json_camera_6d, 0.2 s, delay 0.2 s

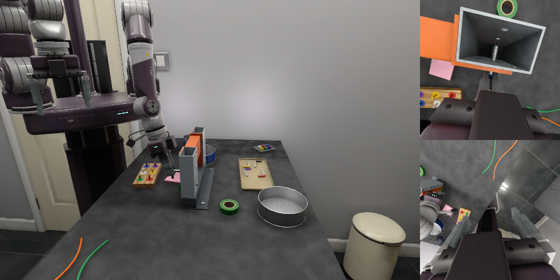R -363 -83 613, 1 94 35, -83 21 -53, 94. L -130 103 809, 27 91 31, -10 34 -93, 7. Base. Camera 501, -1 -94 -35
{"right": {"position": [-0.363, -0.083, 0.613], "rotation": [0.565, 0.283, -0.775, -0.825, 0.205, -0.527], "gripper": 0.094}, "left": {"position": [-0.130, 0.103, 0.809], "rotation": [0.957, -0.225, -0.184, -0.099, 0.343, -0.934], "gripper": 0.007}, "base": [0.000, 0.000, 0.000]}

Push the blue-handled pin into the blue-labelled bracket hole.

{"right": {"position": [-0.363, -0.083, 0.613], "rotation": [0.565, 0.283, -0.775, -0.825, 0.205, -0.527], "gripper": 0.094}, "left": {"position": [-0.113, 0.102, 0.808], "rotation": [0.962, -0.210, -0.177, -0.096, 0.348, -0.933], "gripper": 0.000}, "base": [0.000, 0.000, 0.000]}
